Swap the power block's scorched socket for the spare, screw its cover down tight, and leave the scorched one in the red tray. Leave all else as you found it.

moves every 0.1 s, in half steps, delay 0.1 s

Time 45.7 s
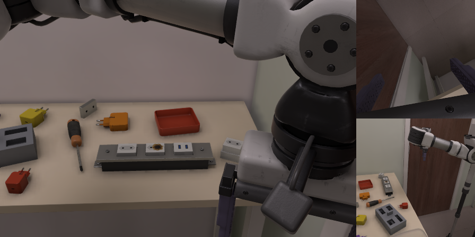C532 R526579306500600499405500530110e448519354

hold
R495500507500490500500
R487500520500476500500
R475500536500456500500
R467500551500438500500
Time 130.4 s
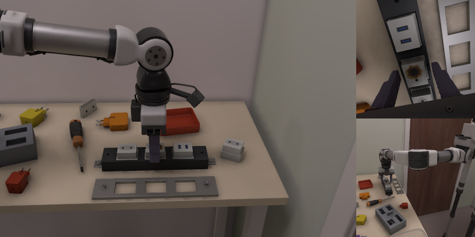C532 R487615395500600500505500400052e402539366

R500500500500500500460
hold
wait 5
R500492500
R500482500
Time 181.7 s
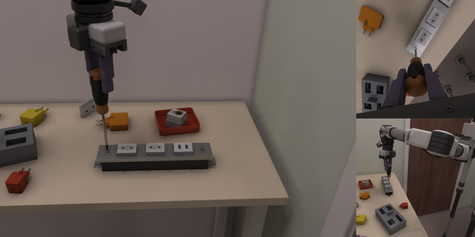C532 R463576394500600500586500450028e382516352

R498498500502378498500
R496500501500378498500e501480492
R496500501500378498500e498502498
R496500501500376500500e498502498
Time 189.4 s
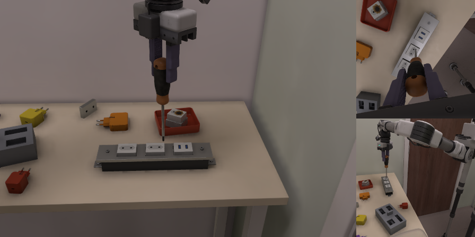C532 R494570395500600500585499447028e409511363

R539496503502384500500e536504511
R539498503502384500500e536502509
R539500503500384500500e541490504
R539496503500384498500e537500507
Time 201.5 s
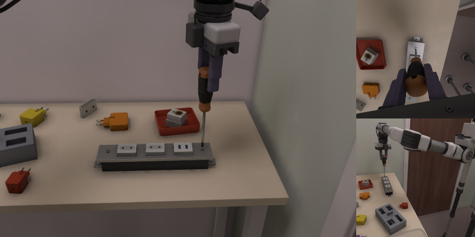C532 R514575397500600499549500413028e427521369

R496500503502378500500
R496498501500378498500
R496500501500378498500
R498500500500376498500
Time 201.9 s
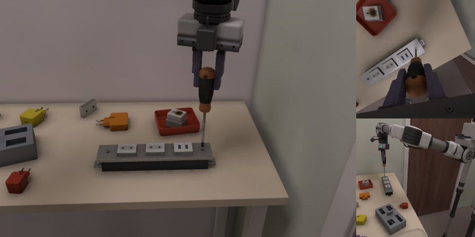C532 R513575397500600500598500482028e427517368

R498500498500378500500
R498500498500378500500
R498500498500378500500
R498498498500376500500
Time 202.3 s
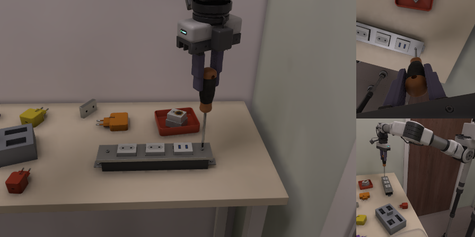C532 R513576397500600500577500564028e427512367

R498498498500376500500
R499500496500386498500e503480492
R500500498500426498500
R498500500500470500500
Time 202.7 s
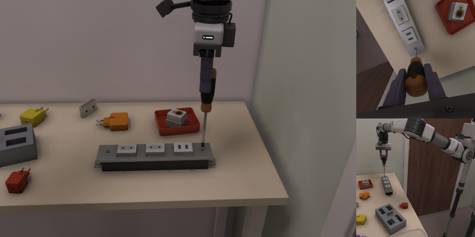C532 R512576396500600500505500600028e427507365

hold
hold
R502498498
R502500498
R502508498
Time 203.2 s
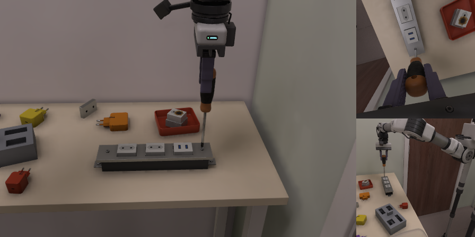C532 R512576396500600500499500600028e427507365

R500516500500508500500
R500512500500548500500
R500510502500592500500
R501510504500618500500
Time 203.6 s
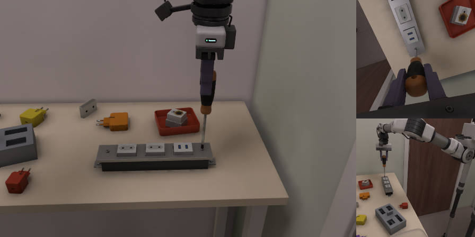C532 R512577396500600500512500599028e427508365

R503510504498624500500
R503510504500624500500
R504510501500624500500
R504510501500624500500
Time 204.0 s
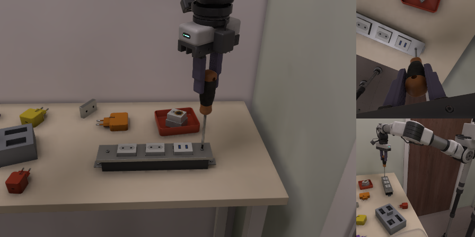C532 R513577397500600500583500556028e427513367

R504510501500624500500
R504510501498624500500
R504510499498624500500
R504510497500624498500
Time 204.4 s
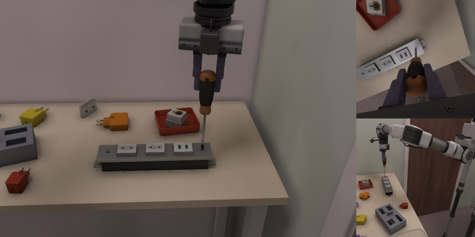C532 R513577397499600500596501473028e427517368

R502510498500624498500
R502510498498624498500
R502510498498624500500
R501510496498624500500
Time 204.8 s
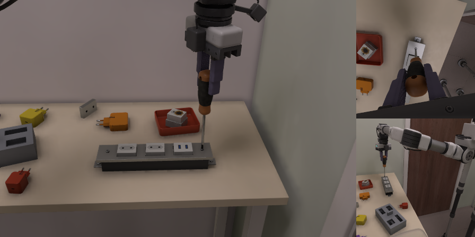C532 R514577396500600500541500409028e427521369

R499510496500624500500
R499510496498624500500
R498510498498624500500
R498510498498624500500
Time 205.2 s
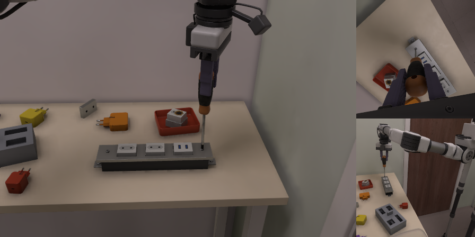C532 R514577395500600501456500410028e427524370

R498510498498624500500
R498510498498624500500
R498510500498616500500
R498510500498576500500
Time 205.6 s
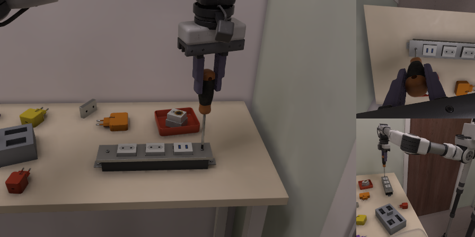C532 R513577395500600500403500476028e426526370

R498510500500532500500
hold
hold
R500500500
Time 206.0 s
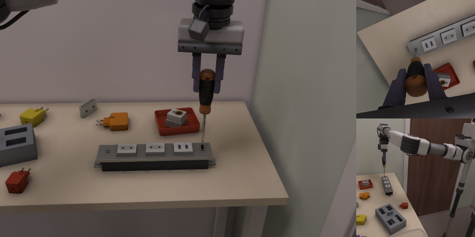C532 R513577395500600500400500510028e426527370

R500490500500492500500
R500488502500452500500
R502492500500408500500e504494499
R504498499500384498500
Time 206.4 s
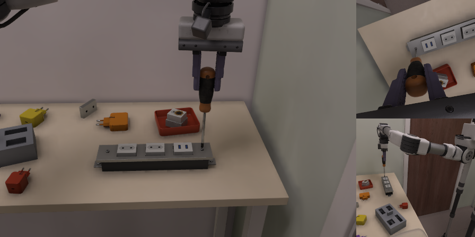C532 R513576395500600500400500497028e426526370

R504500501500378498500
R503500504500378498500
R503500504500378500500
R502500502500378498500
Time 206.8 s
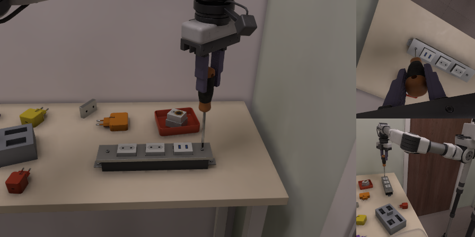C532 R514576396500600500436500423028e427524370

R500500502500376498500
R499500504500376500500
R499498504500378500500
R500500502500378500500
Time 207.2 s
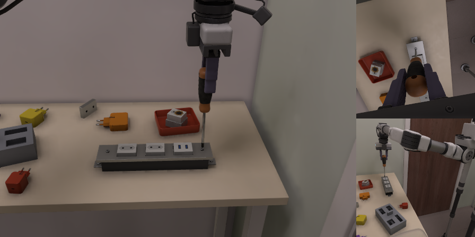C532 R514576396500600500519500402028e427521369

R498500502502378498500
R498500502502378498500
R496500503500378500500
R496498501500376500500
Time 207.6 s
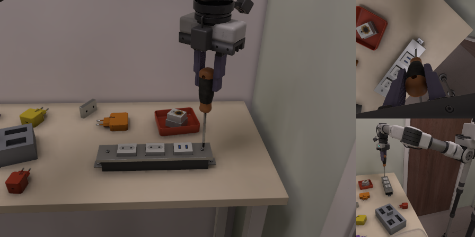C532 R514576397501600500587500451028e427517368

R496500499500376500500
R496500499500378498500
R498500498500378498500
R498498498500378500500e501484494
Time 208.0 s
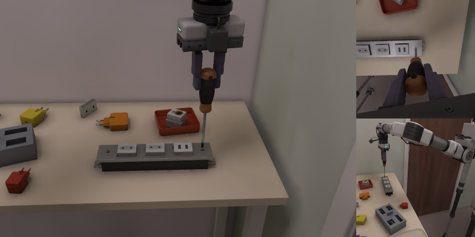C532 R513576397500600500593500536028e427513367

R498498498500378500500e496504501
R498500498500378500500
R498500498500384498500
R500500498500426500500
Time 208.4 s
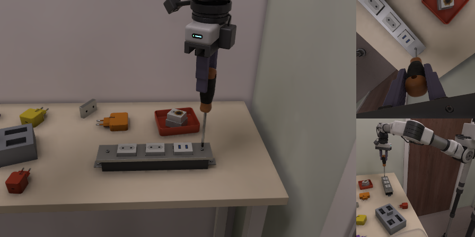C532 R512576397500600500532500595028e426511366

R500498498500470500500
hold
hold
hold
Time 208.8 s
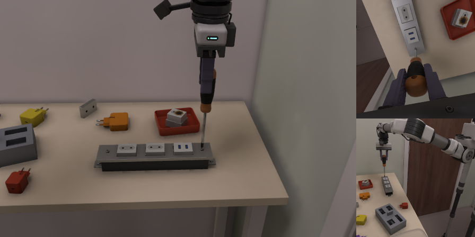C532 R512576396500600500499500600028e427509365

R502502500
R502512500
R500518500500508500500
R500514502500546500500
R500512502500588500500
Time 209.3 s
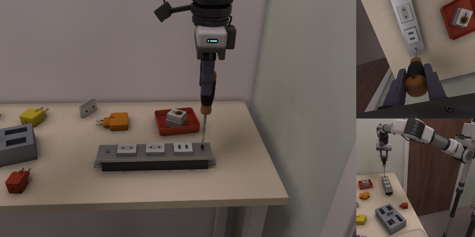C532 R512577396500600500504500600028e427510366

R503512504500612500500e495534511
R503512504500618500500e495536511
R503512504500618500500
R503512504500618500500
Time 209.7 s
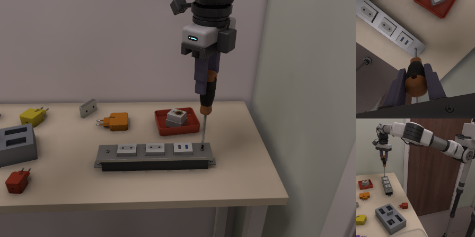C532 R513577396500600500566500575028e427514367

R504512501500618500500
R504512501500618500500
R504512501500620500500
R504512499500620498500
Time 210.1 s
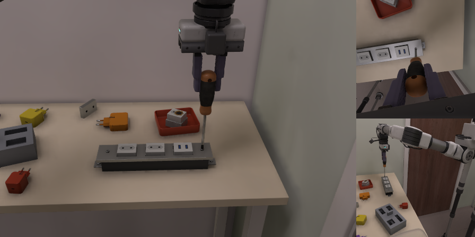C532 R513577397499600500600501502028e427518368

R504512499500618498500
R504512499500618498500
R504512497500618500500
R502512498500620500500
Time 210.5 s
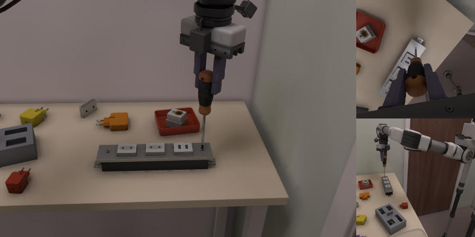C532 R514577396499600500569500427028e427521369

R502512498498620498500
R500512498498618498500
R500512498498618500500
R499512496500618500500
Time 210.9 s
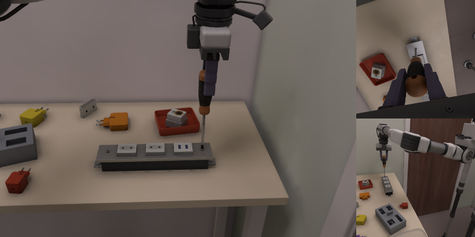C532 R514577396500600500492500400028e427524370

R500512498498620500500
R498510498498620500500
R498510498498620500500
R498510498498620500500
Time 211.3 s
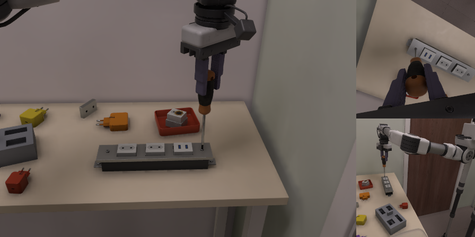C532 R514577395499600500421500439028e427526370

R498510500498620500500
R496510501498620500500
R496510501500620500500
R498510500500616500500
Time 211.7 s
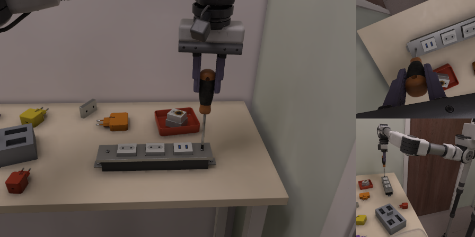C532 R513577395500600500402500517028e426528370

R498510502500592502500
R500510502500564502500
R500510502500548500500
R500510500500544500500e500514502
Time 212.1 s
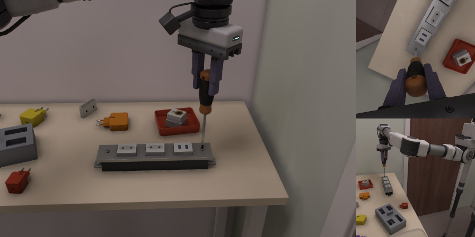C532 R513577395500600500430500572028e426529370

R500510500500544500500
R500510500500542500500
R500510502500530500500
hold
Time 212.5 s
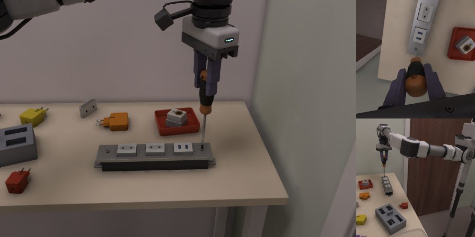C532 R512577396500600500454500589028e426531371

hold
hold
R500510500500502500500
R500510500500500500500
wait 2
R500486500500498500504
R496464501502490500500
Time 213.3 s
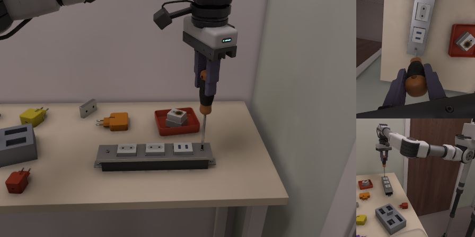C532 R512577396500600500455500589028e426531371

R482462502504464497500
R466480505503438494500
R457498508505420493500
R455504508505414493500
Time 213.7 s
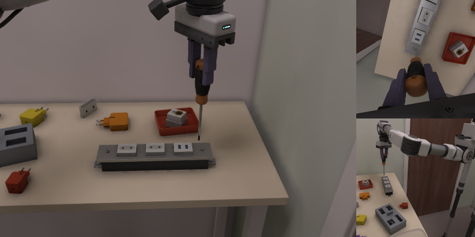C532 R509572396502600502435500576028e422528370

R454504506507414495500
R455504508508414497500
R453504509508414499500
R451504509508414499500e468492490
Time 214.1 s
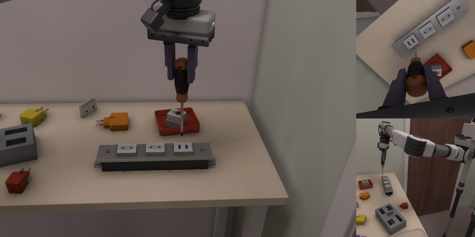C532 R500572398502600509403500525028e412526368

R450504507510414501500
R452504507508414503500
R452504507508414503500
R450504505508414503500
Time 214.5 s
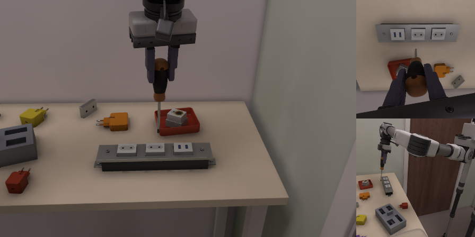C532 R489573400494599514407499464028e406523366

R448504503507414505500
R450504503505414505500
R452506503505414507500e499470492
R452504503503414508500e501462490
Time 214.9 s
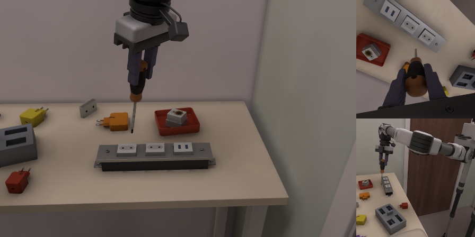C532 R479574401482598511445500417028e403520364

R452502501503414508500
R452504501501414508500
R452506501499414510500
R454504500499412508500
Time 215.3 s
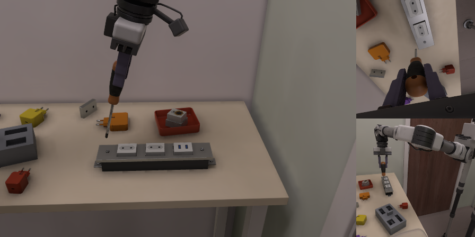C532 R468576401472596496511499401028e402515362

R455502498497414508500
R457502498497414508500
R457504498495414507500
R460504500495414505500
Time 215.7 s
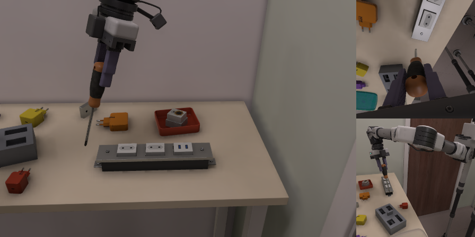C532 R459576401474594477567500426028e399515361

R460504500492414503500
R462504499492414503500
R462504501490414503500
R464506503490416501500
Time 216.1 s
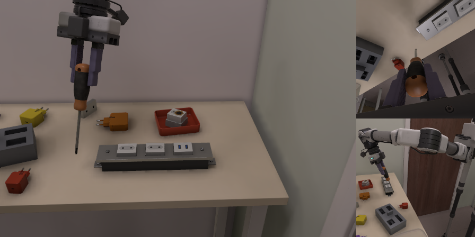C532 R450577401492592461598500479028e391517358

R468520504492422499500
R470536504494432499500
R482552504496458499500
R493560505
